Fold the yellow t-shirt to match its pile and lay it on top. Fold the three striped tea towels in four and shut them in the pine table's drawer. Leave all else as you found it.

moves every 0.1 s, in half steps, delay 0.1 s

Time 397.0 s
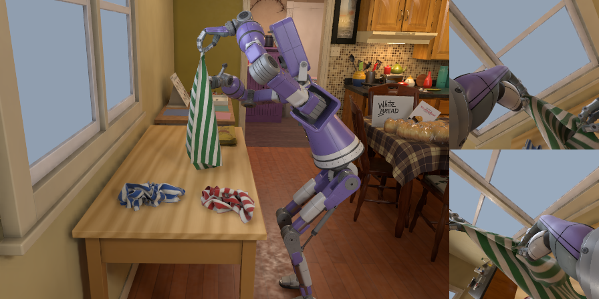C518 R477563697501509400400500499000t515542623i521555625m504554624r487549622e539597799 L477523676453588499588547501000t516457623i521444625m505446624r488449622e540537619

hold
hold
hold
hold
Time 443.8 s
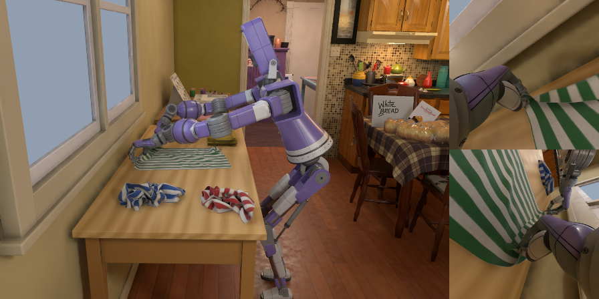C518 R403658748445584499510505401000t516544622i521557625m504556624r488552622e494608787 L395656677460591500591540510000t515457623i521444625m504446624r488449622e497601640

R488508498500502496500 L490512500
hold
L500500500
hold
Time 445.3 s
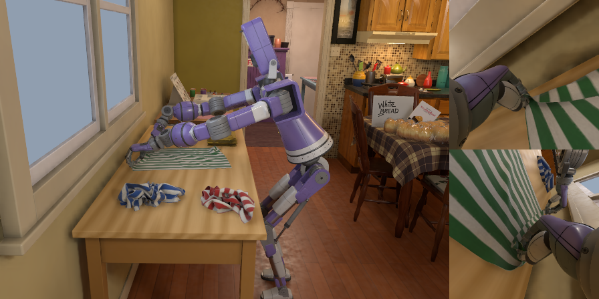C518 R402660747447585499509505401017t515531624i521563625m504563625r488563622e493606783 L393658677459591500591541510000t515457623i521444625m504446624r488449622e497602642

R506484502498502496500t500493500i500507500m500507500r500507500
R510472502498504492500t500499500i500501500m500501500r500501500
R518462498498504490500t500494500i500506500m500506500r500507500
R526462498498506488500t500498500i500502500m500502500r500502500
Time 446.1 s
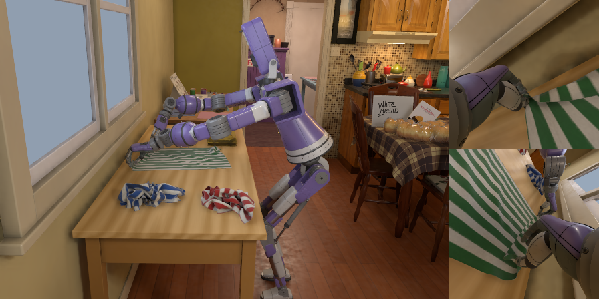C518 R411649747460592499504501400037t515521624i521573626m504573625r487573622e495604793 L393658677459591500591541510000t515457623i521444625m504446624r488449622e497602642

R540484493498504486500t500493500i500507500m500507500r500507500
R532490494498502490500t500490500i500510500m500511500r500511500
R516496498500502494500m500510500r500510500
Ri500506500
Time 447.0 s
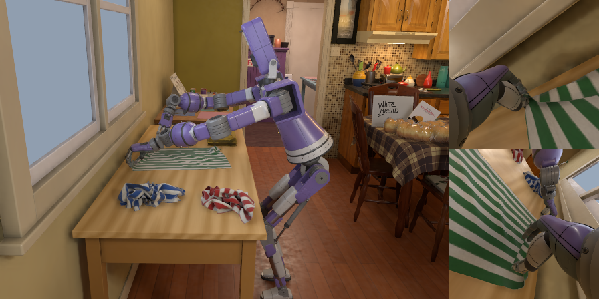C518 R418646746469595499502500400061t515510624i521585626m504585626r487585622e496603797 L393658677459591500591541510000t515457623i521444625m504446624r488449622e497602642

R466522515498500504500t500505500i500493500m500492500r500495500
R464528515498498504500t500504500i500490500m500495500r500495500
R466530513498498504500i500495500m500495500
R470534508t500504500i500495500m500494500r500495500
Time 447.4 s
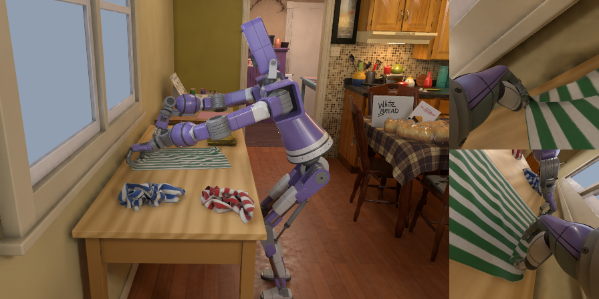C518 R411651749467594497503498400048t515516624i521577626m504579626r487579622e493602789 L393658677459591500591541510000t515457623i521444625m504446624r488449622e497602642

R474538506t500503500r500496500
R480536502t500502500m500499500
R488526502t500508499i500494499m500498499
R496516502t500501500i500498500
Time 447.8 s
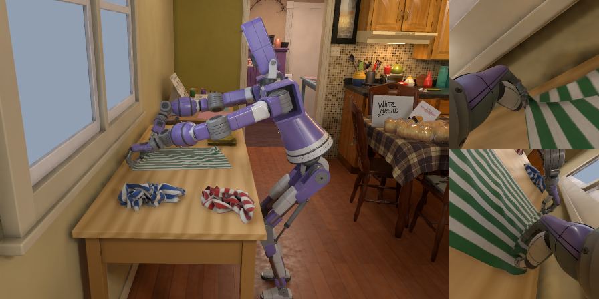C518 R406657750466594497503497400041t515519624i521574626m504574626r487575622e490600779 L393658677459591500591541510000t515457623i521444625m504446624r488449622e497602642

Ri500501500m500499500
Ri500503500
Rt500499500
hold
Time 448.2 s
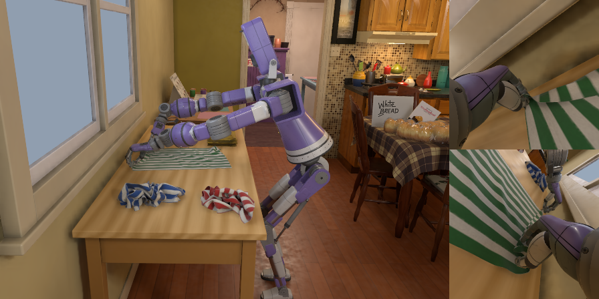C518 R406659750466594497503498400039t515520624i521574625m504574625r487574622e489598775 L393658677459591500591541510000t515457623i521444625m504446624r488449622e497602642

R500504500
R500506500
hold
hold
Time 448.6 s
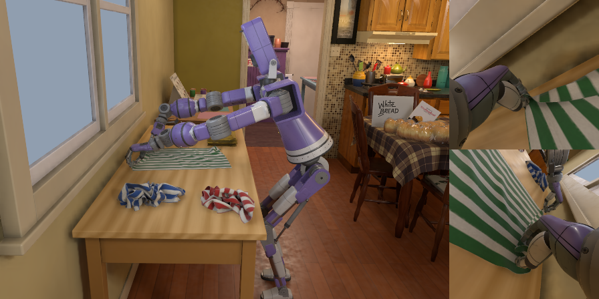C518 R406660750466594497503498400039t515520624i521574625m504574625r487574622e489598774 L393658677459591500591541510000t515457623i521444625m504446624r488449622e497602642

hold
R496502502500500504500t500503500i500498500m500497500r500497500e508516520
R496504502500502508500t500505500i500492500m500495500r500495500e517536550
R500506500500502514500i500490500m500495500r500495500e527550568
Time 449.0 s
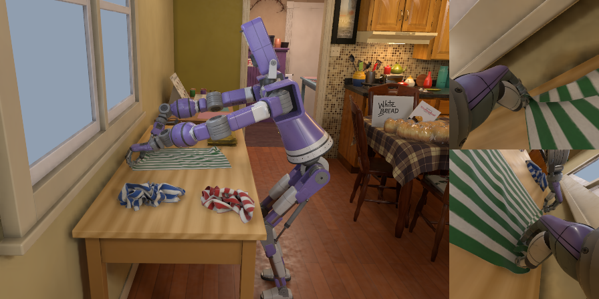C518 R405660750463593498502498400034t515522624i521571625m504572625r487572622e490601778 L393658676459591500591541510000t515457623i521444625m504446624r488449622e497602642

R502504498498502518500t500501500i500501500m500499500r500499500
R502506498498504520500i500503500
R500508498498504518500t500497500i500505500m500503500r500503500
R500506498498502516500t500496500i500504500m500504500r500504500
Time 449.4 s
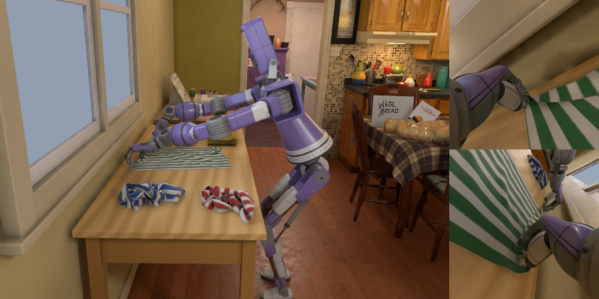C518 R405661750452588498500498400032t515523624i521570625m504571625r487571622e496609789 L393658677459591500591541510000t515457623i521444625m504446624r488449622e497602642

R500502498498502512500m500503500
hold
hold
hold
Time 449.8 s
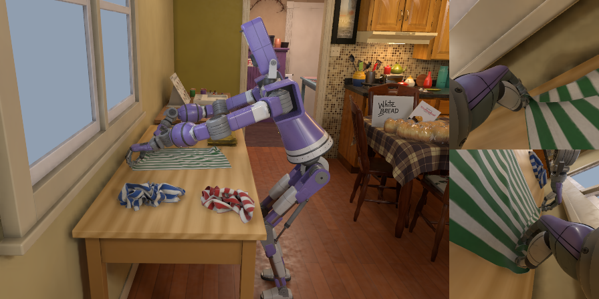C518 R405661750447585498499497400038t515520624i521574625m504574625r487574622e498611792 L393658677459591500591541510000t515457623i521444625m504446624r488449622e497602642

Rt500503500i500497500m500497500r500497500
R500502498t500504500i500499500m500499500r500494500
Rt501509498i500496499m500497499
R500500496t500504500i500496500m500496500r500496500
Rt500503500m500495500r500495500
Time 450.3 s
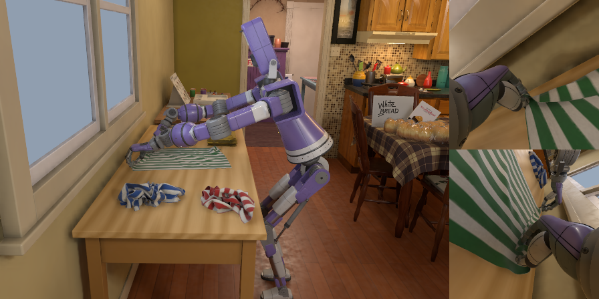C518 R405662749447585498499497400028t516527623i521570625m504570625r487568622e498612791 L393658677459591500591541510000t515457623i521444625m504446624r488449622e497602642

R500500496t499503501i500495500m500494500r500494500
Rt500502500i500496500m500495500r500494500
R500500496t500505500i500493500m500495500r500494500
Ri500496500m500495500r500495500
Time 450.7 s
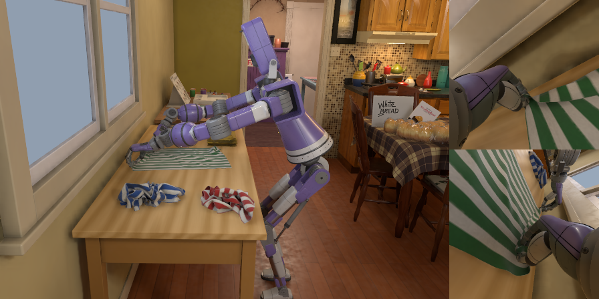C518 R405662749447585498499497400020t515529624i521564625m504564625r487561622e498612791 L393658677459591500591541510000t515457623i521444625m504446624r488449622e497602642

R500500496i500496500m500495500r500494500
Rt500503500i500496500m500495500r500494500
R500500498t500503500i500496500m500495500r500494500
Rt500504500i500496500m500495500r500494500
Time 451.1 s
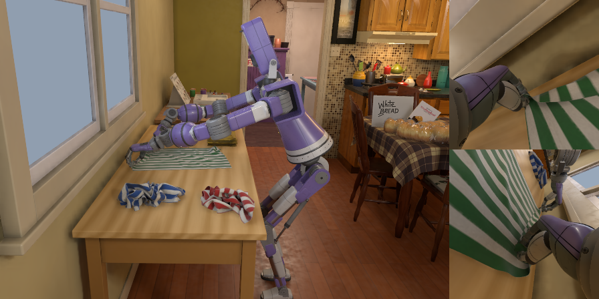C518 R405662748447585498499497400011t515533624i521560625m504558625r487555622e498612791 L393658677459591500591541510000t515457623i521444625m504446624r488449622e497602642

Rt500504500i500495500m500495500r500494500
Rt499504500m500495500r500494499
Rt500504500i500495500m500495500
Rt500505500i500495500m500495500
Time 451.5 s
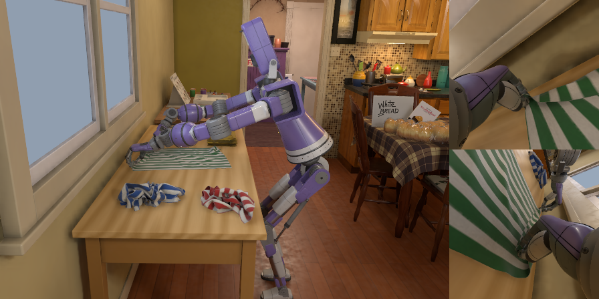C518 R405662748447585498499497400000t515538624i521554626m504552626r487547621e498612791 L393658677459591500591541510000t515457623i521444625m504446624r488449622e497602642

Rt500505500i500495500m500495500
Rt500506500i500494499
Rt500507499i500494498
Rt500511497i499493498m501496498
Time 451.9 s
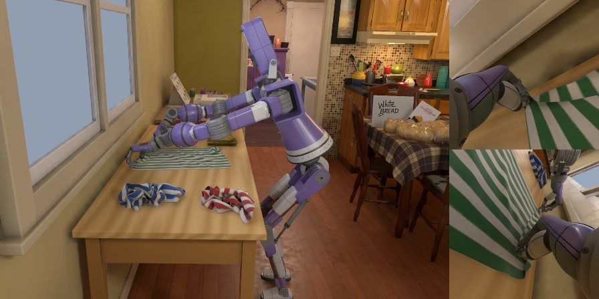C518 R405661748447585498499497400000t515537626i521552626m504549627r487547621e498612791 L393658677459591500591541510000t515457623i521444625m504446624r488449622e497602642

Rt501518494i499489496m501493497
Rt502523491i498486494m501492495
hold
hold
Rm500492496
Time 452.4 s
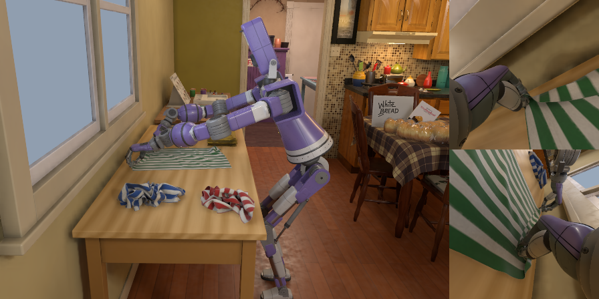C518 R405662748447585498499497400000t515539625i521553626m504549626r487547621e498612791 L393658677459591500591541510000t515457623i521444625m504446624r488449622e497602642

hold
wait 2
E500505
E500525
E500555
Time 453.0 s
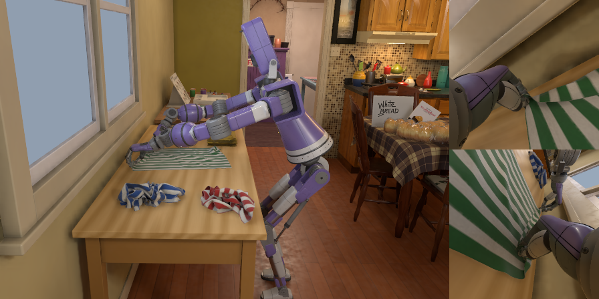C518 R405662748447585498499497400000t515539625i521553626m503548626r487547621e498612791 L393658677459591500591541510000t515457623i521444625m504446624r488449622e497602642

E500585
E500600
E500593
E500564
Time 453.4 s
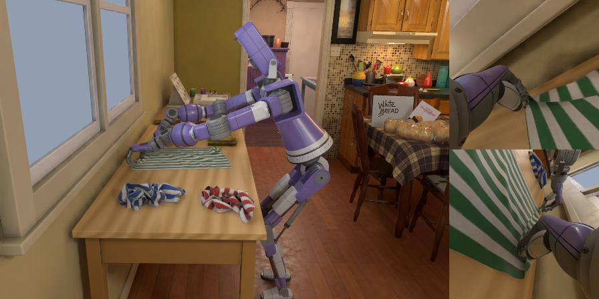C518 R405662748447585498499497400000t515539625i521553626m503548626r487547621e498612791 L393658677459591500591541510000t515457623i521444625m504446624r488449622e497602642

hold
hold
hold
hold
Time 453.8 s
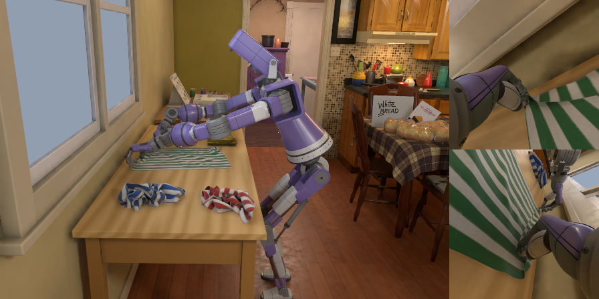C518 R405662748447585498499497400000t515539625i521553626m503548626r487547621e498612791 L393658677459591500591541510000t515457623i521444625m504446624r488449622e497602642

hold
hold
R498488502 L504488502
R496472506500502498500 L512474502
R496454512500504498500 L520456504
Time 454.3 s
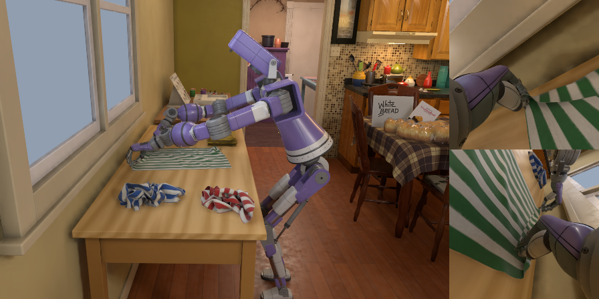C518 R404659749448585498499497400000t515539625i521553626m503548626r487547621e497610791 L394656677459591500591541510000t515457623i521444625m504446624r488449622e497601640

R496444514498504496500 L528448504e507468464
R498440516498504494500 L534442507
R498440514498504494500 L536444507
R498444512500504494500 L538446507500498498500
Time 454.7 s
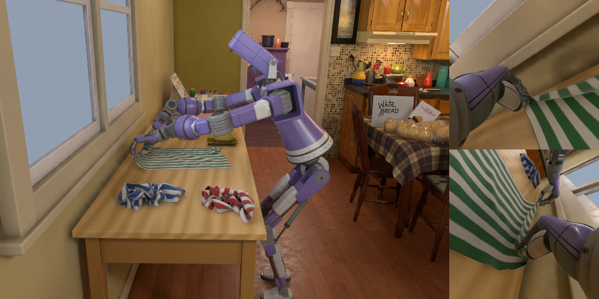C518 R404649751450587498496496400000t515539625i521553626m503548626r487547621e497607794 L399646678459591500591541510000t515457623i521444625m504446624r488449622e498596635

R498444514500504494500e494466514 L540448505
R504444514500504494500 L542448507
R510446512498504492500 L544452507e512472472
R516446512498504492500 L546450507
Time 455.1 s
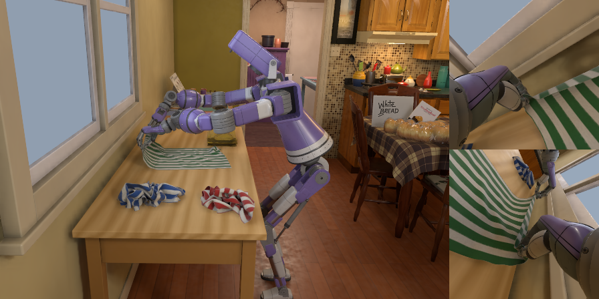C518 R405638754454589500493496400000t515539625i521553626m503548626r487547621e495601797 L408635679459591499591541511000t515457623i521444625m504446624r488449622e501592628

R522448510498504494500 L548454507
R530452510498504494500t502521492 L550456507
R536452511498504492500 L550456507500498500500
R540454511498504492500 L552460507
